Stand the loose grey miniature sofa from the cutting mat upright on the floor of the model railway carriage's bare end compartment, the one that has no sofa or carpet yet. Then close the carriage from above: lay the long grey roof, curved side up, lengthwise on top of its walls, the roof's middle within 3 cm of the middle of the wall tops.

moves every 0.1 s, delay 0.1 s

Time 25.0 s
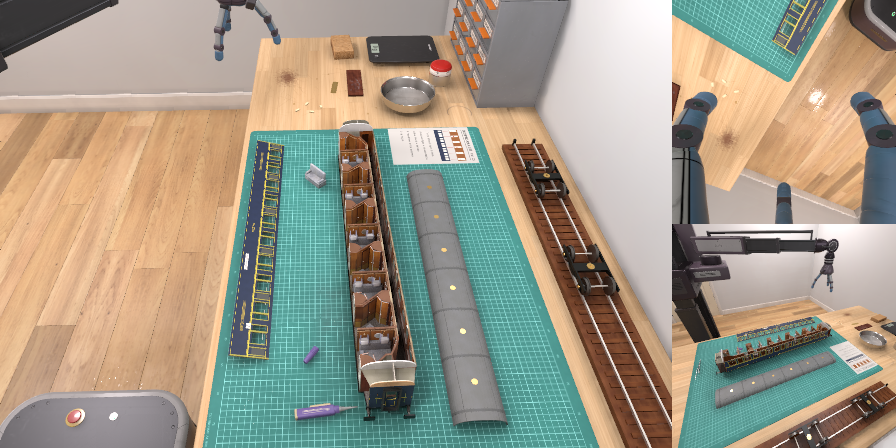C546 R449632523500600500400500497142t500418647i571541647m429541647e437570501

hold
R504500496499505499500t500506500i495497500m505497500
R510500490498512497500t500512500i490494500m510494500
R515500484496518495500t500511500i490494500m510494500
R517499482496520494500t500509499i491495499m509495499
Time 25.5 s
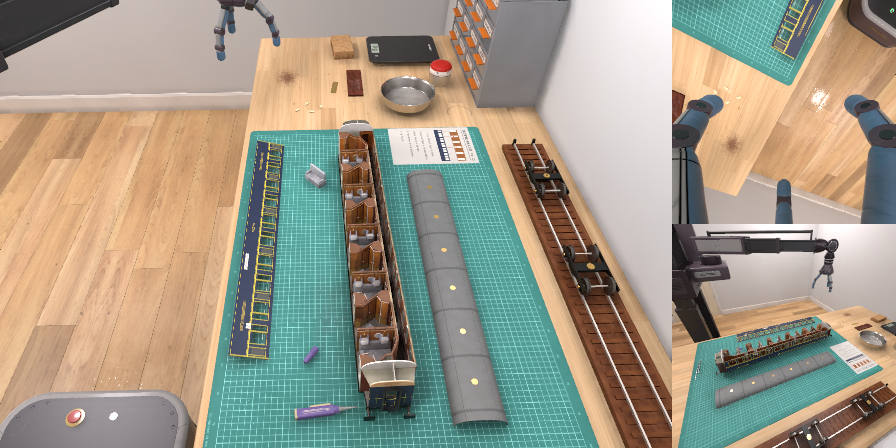C546 R451632520502600498400502505131t500427647i563537647m437537647e437570500

R517499482496521493500t500506500i491495500m509495500
R518498482496521493500t500505500i490495500m510495500
R518498481496521492500t500506500i490494500m510494500
R517498481497521492500t500507500i490494500m510494500
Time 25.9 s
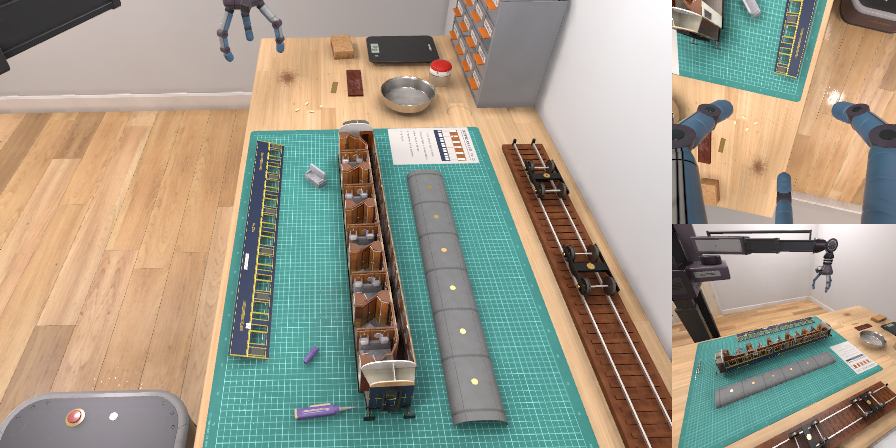C546 R457631514509599492405511530108t500435647i552531647m448531647e439570497

R517497481498521492500t500508500i490494500m510494500
R517497482498521492500t500508500i490494500m510494500
R517497482498521492500t500508500i490494500m510494500
R516496482498521491500t500508500i490494500m510494500
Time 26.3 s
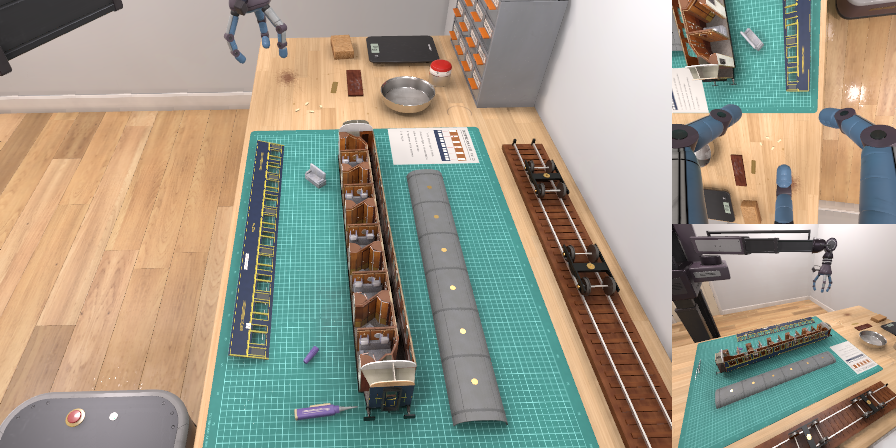C546 R463630507515598486418521553084t500444647i541524647m459524647e441570494

R515496481498521491500t500509500i489494500m511494500
R516495481499521491500t500510500i489494500m511494500
R516495482499520491500t500512500i489494500m511494500
R516495482499520490500t500512500i489494500m511494500
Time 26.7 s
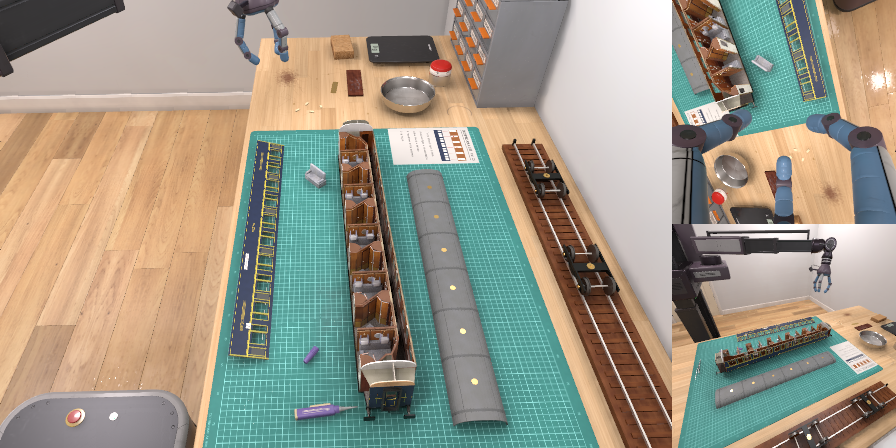C546 R469629500521595479437530572058t500456647i529517647m471517647e442570492

R515495482499520490500t500512500i490494500m510494500
R515495481500520489500t500512500i495497500m505497500
R515494481500520489500t500513500i496498500m504498500
R515494481501520489500t500507500i498499499m502499499
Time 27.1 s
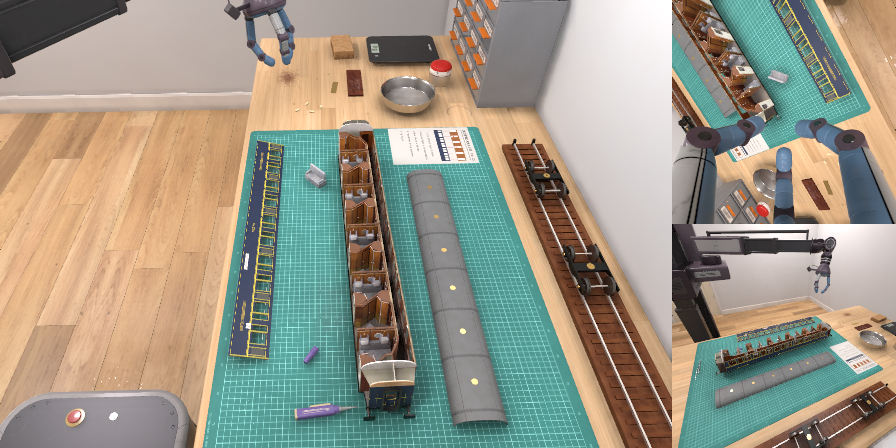C546 R475627493527592473461537585033t500471647i519511647m481511647e444570489

R514493482501520489500t500503498i493496497m507496497
R514493482501519488500t500503500i499499500m501499500
R514493482501519488500t500503499i498498499m502498499
R514493481501519488500t500507498i494496497m506496497
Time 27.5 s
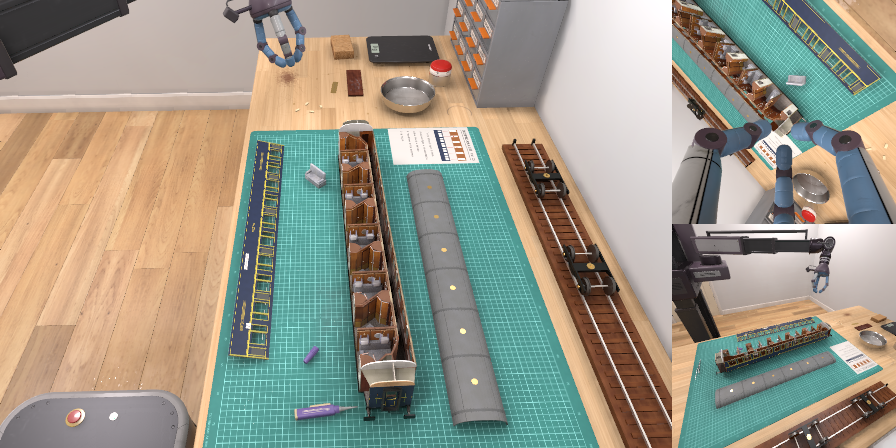C546 R480624486532588466488539591023t500477646i515509646m485509646e446570487

R514492481501519488500t500501501i502501501m498501501
R514492482502518487500t500501500i499500500m501500500
R513491482502518487500t500499501i505503502m495503502
R513491482502518487500
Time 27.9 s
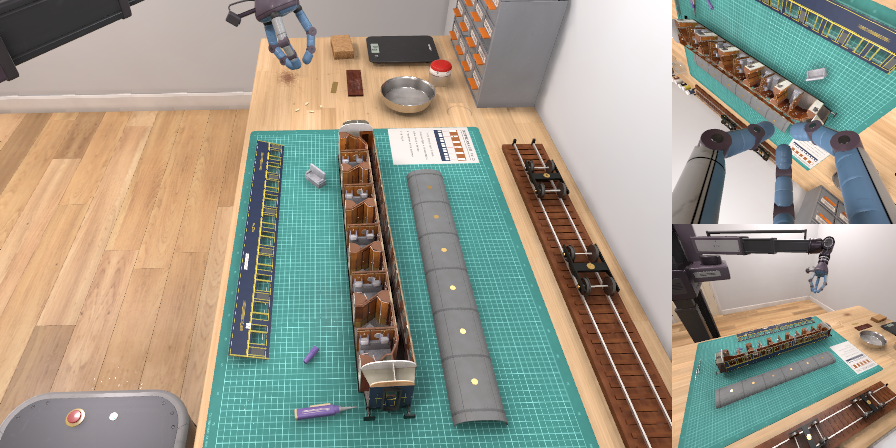C546 R485622479537584460516537592019t500480646i514508646m486508646e448570484

R511492484502516488500t500500501
R509494488502512490500
R505495492501508494500
hold
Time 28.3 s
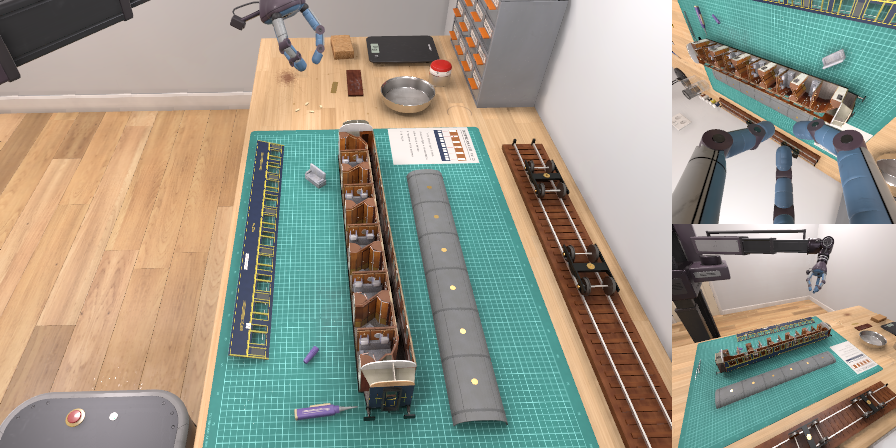C546 R489619474540579455537531588024t500480647i517510646m483510646e449570481

hold
R500500500500500500500
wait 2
R500501500
R500505500e500505500
R500510500e500511500
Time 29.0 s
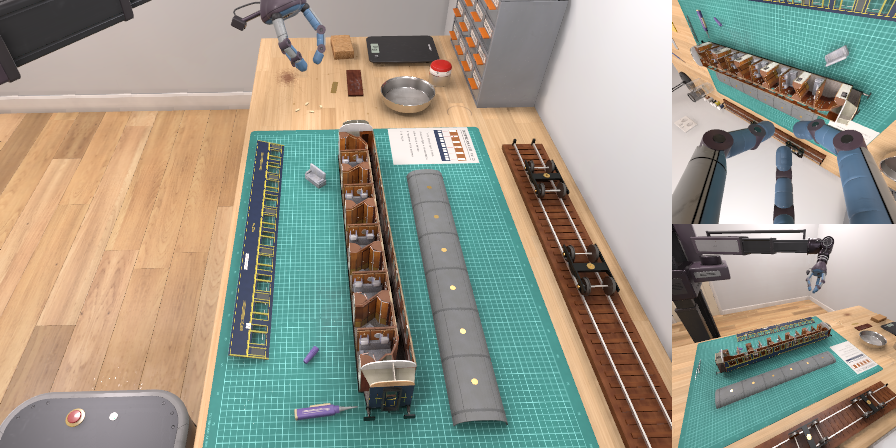C546 R489619473540579454539531587024t500480647i517510646m483510646e450570481

R500517500e500517500
R500523500e500522499
R500528500e501526499
R500533500e502527497
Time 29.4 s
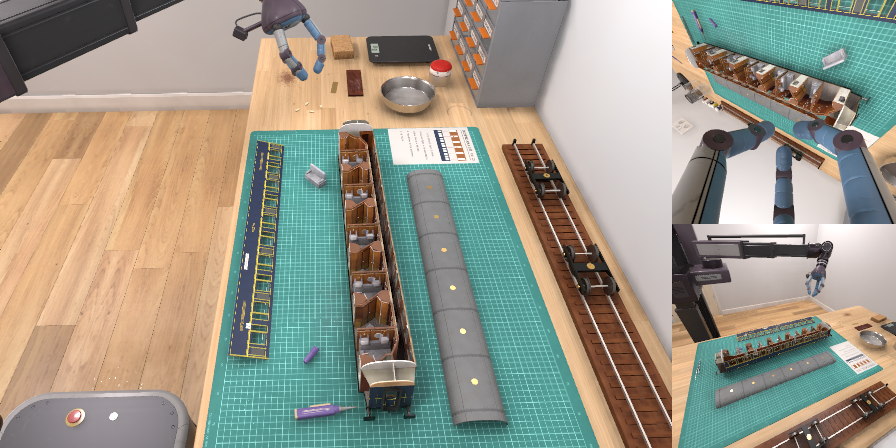C546 R489625473540579454539531587024t500480647i517510646m483510646e450575481

R500533500e502527497
R500532500e501527498
R500532500e501527499
R500532500e500527499
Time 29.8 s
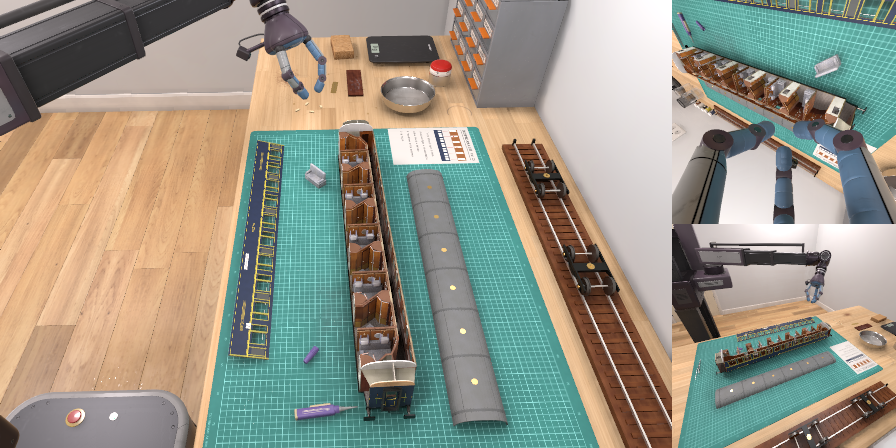C546 R489636473540580455539530587024t500480647i517510646m483510646e450585481

R500531500e500527499
R500531500e500527500
R500530500e500527500
R500530500e499527500
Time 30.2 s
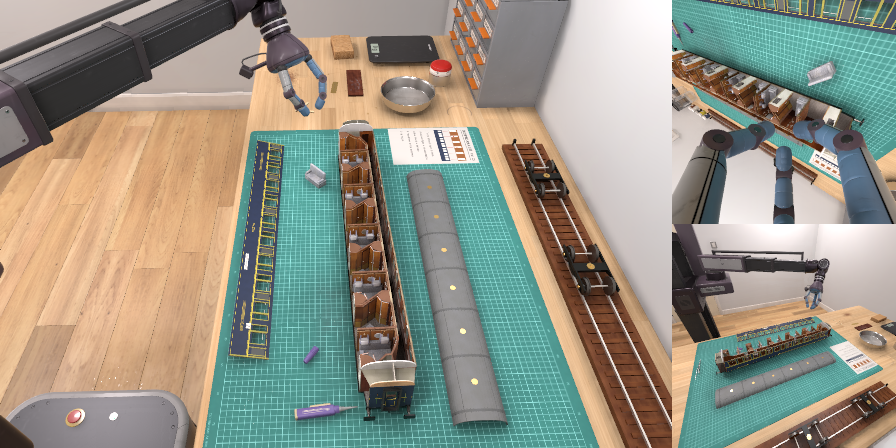C546 R489646473539580455539530587024t500480647i517510646m483510646e450595481

R500531500e500527500
R500531501e500527500
R500531500e500527499
R500531500e500527499
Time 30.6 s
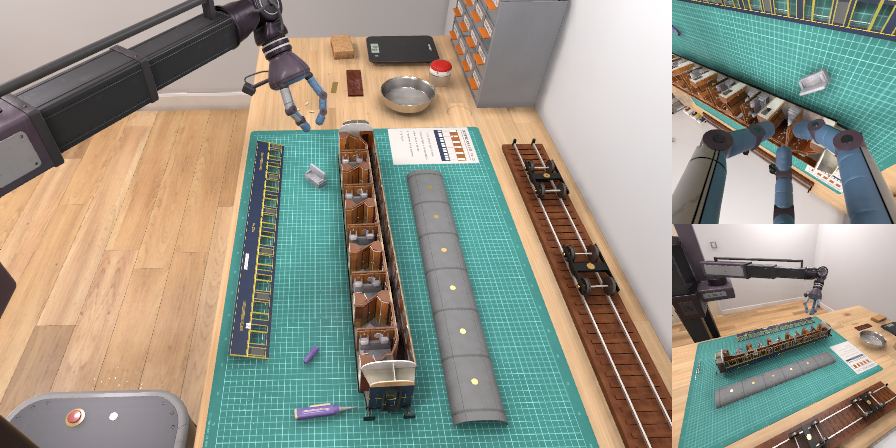C546 R489656473539580455539530587024t500480647i517510646m483510646e450605481

R500530500e499527499
R500531500e500527499
R500531500e500527500
R500530500e499527500
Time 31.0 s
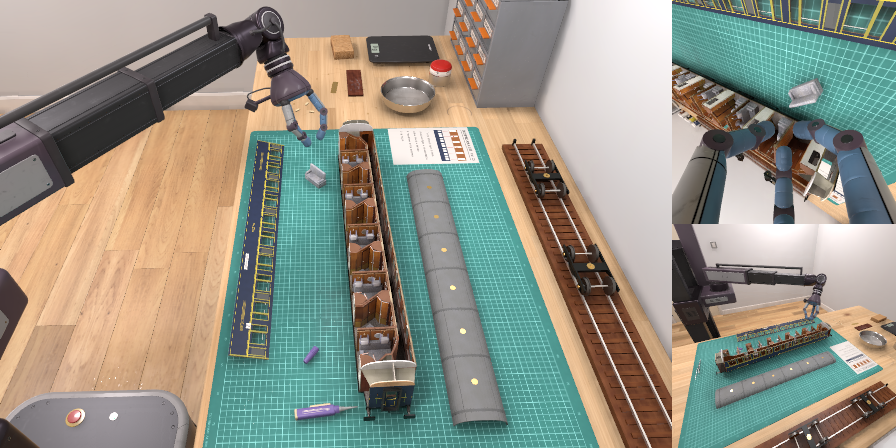C546 R489666473539580455539530587024t500480647i517510646m483510646e450615481

R500526500e498527501
R500521500e497524502
R499514500e498516501
Re499507500
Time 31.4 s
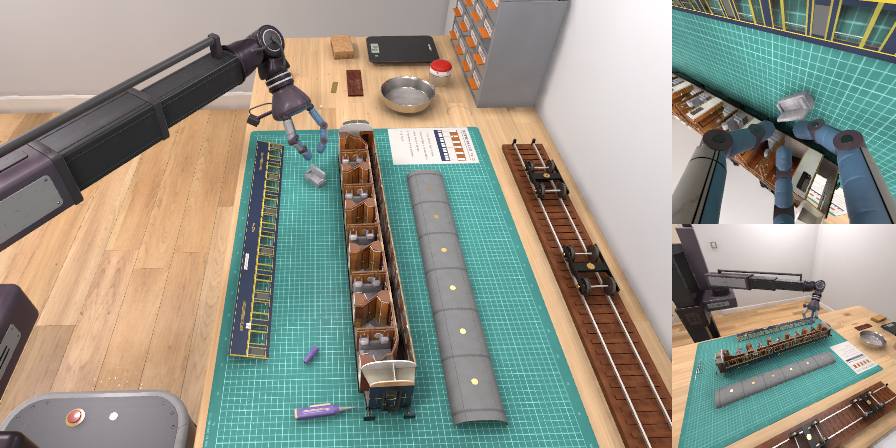C546 R489675473540579454539531587024t500480647i517510646m483510646e450625481

R500502500
hold
hold
R500500500
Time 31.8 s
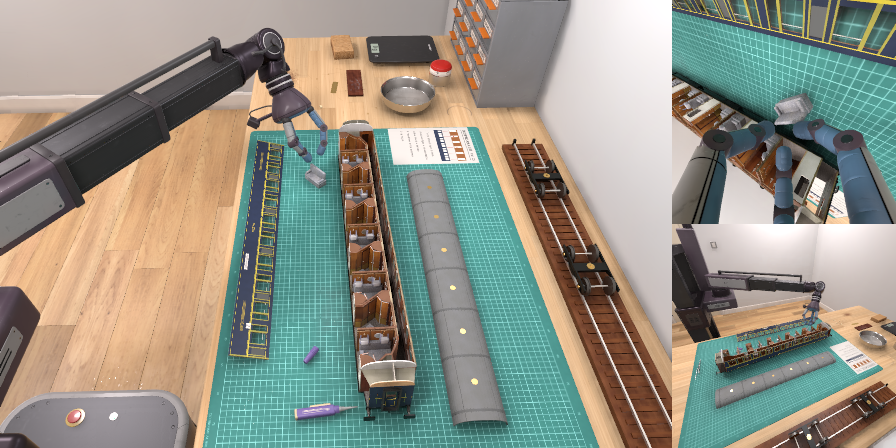C546 R489675473540579454539531587024t500480647i517510646m483510646e450627481

hold
R499501500
R497506501503499503500
R494511501507499506500
R496514501510499508500
R498514500511499509500
R500515499511500510500
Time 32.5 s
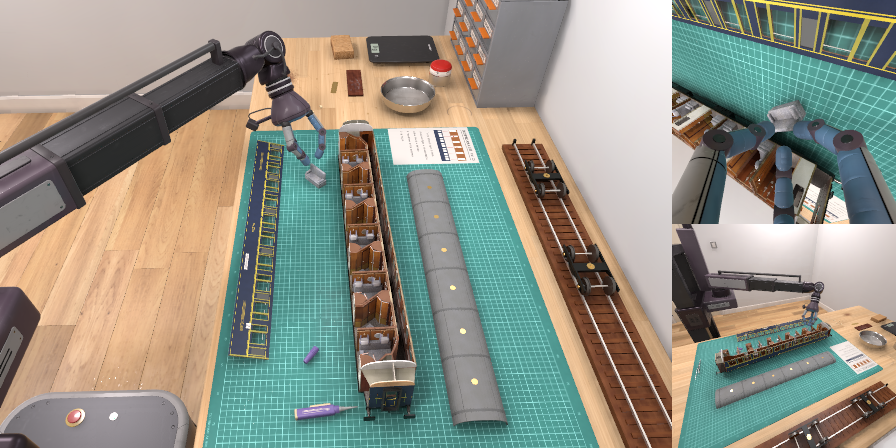C546 R488679473536584459537527589024t500480647i517510646m483510646e450627478

R501514499511500510500
R501510499508500508500
hold
hold
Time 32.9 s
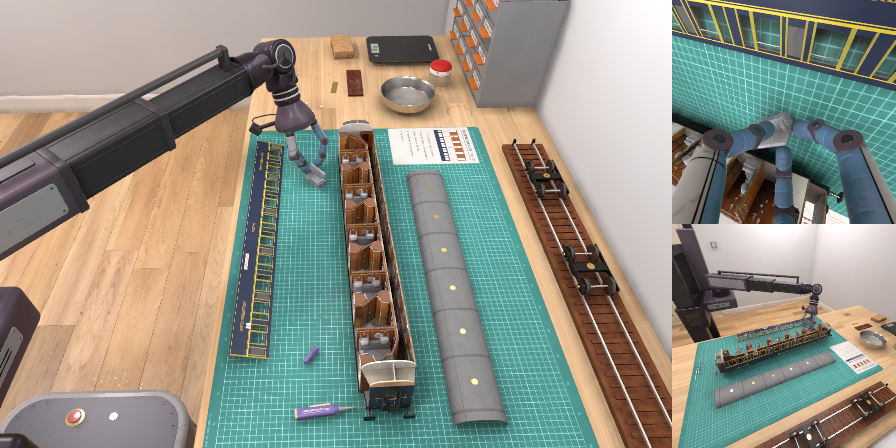C546 R488683473526592471534520592024t500480647i517510646m483510646e455627472

hold
Rt500504499i498499500m502499500
Rt500506499i496498500m504498500
Rt500505500
Rt500504500i496498500m504498500
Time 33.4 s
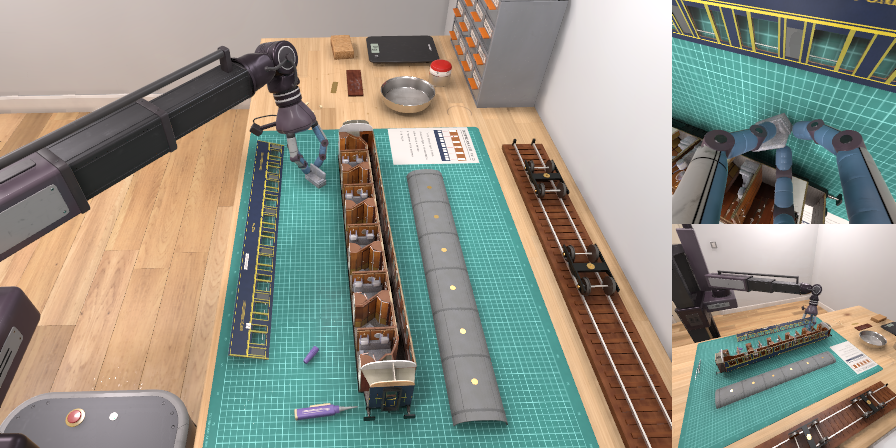C546 R487684474525593472533519592020t500483646i516509646m484509646e456627472

Rt500504500i496498500m504498500
Rt500505500i496498500m504498500
Ri496498500m504497500
Rt500501500i498498499m502498499
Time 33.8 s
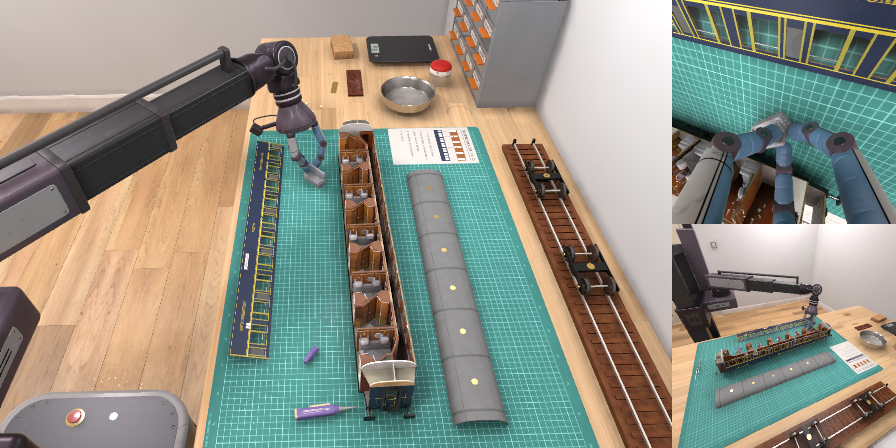C546 R487684474525593472533519592010t500489646i511507646m488507647e456627472

Rt500505497i493495496m508495496
Ri493496496
Rt500504498i496498498m505497497
Rt500504498
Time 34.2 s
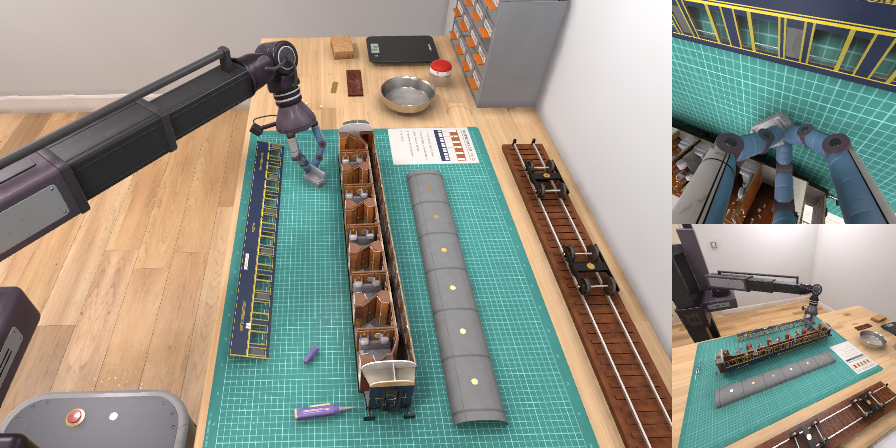C546 R487684474525593472533519592003t500491646i507504645m491506646e456627472

Rt500505498i496498498m506496497
Rt500505497i496497497m506495496
hold
hold
R500498500
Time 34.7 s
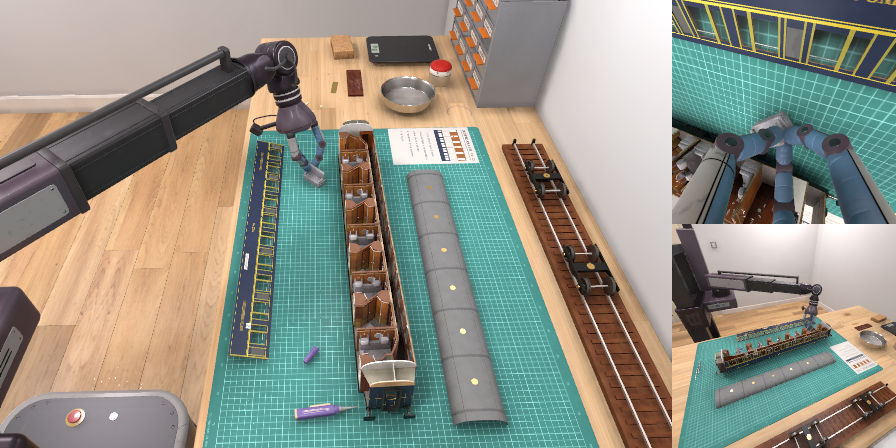C546 R487684474525593472533519592003t500491646i507504644m491505646e456627472

R500491500t500506497i495497497m507495496e500492500
R500484500t500507497i494497497m508495495e500484500
R500480500i494496497e500480500
R500483500m508494495e500483500
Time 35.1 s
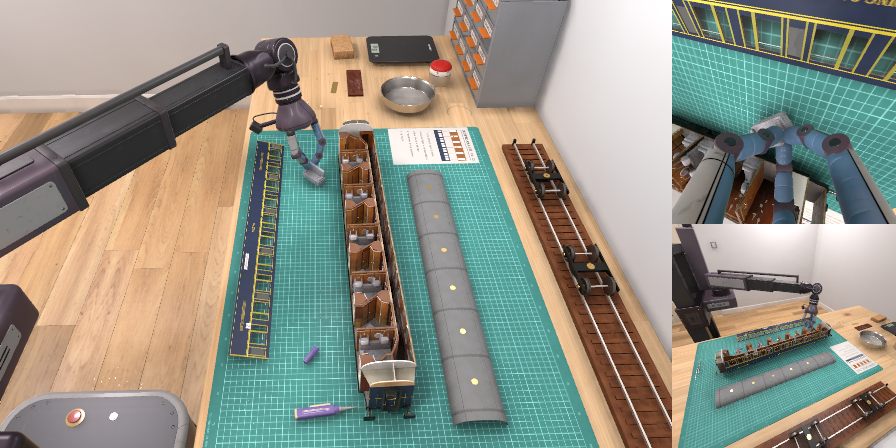C546 R487681473525593472533519592002t500491645i507504644m491505646e456625472

hold
Rt500506497i495497497m507494496
hold
Ri496497497m506495496
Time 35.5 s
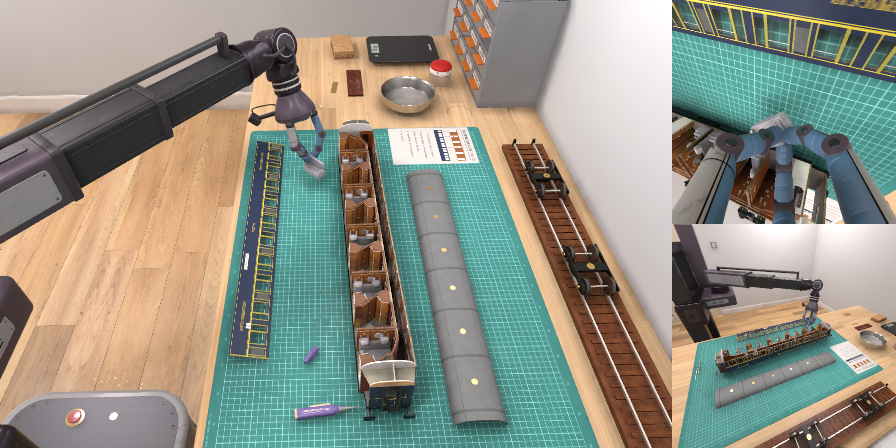C546 R487677473525593472533519592002t500491646i507504645m491505646e456620472

Rt500505497
Ri497497498
R500500500500498499500
R500499500500491499500t500506497i496497497
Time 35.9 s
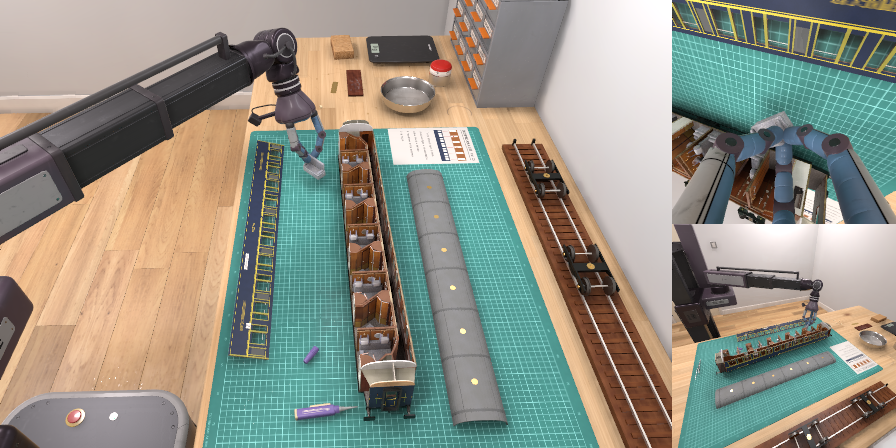C546 R488677473525593472533519592002t500491646i507503644m491505646e456620472

R499499500499484498500i495497497
R499498500499480498500t500507497m507494496
R499498500499479498500i495496497
R499498500500480498500
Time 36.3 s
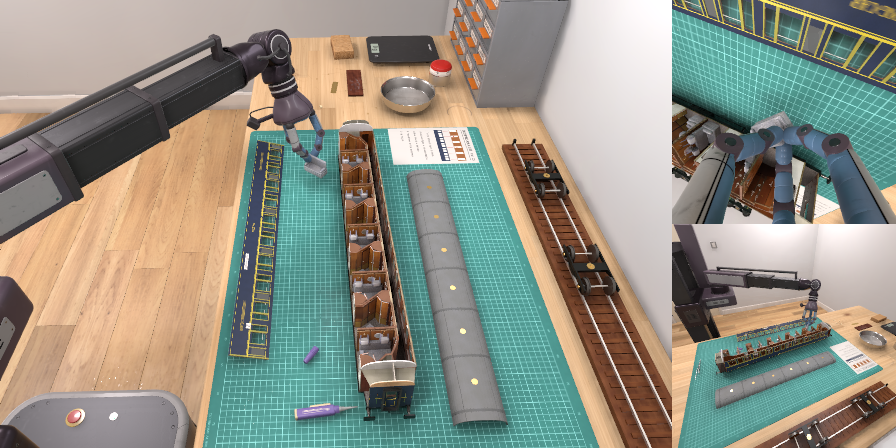C546 R488677474531592475519519596002t500491646i507503644m491505646e453620469

R499498500500480498500
R500499500500480498500
R500498500499479498500t500506497i496497498m506494496
R500498500499479498500
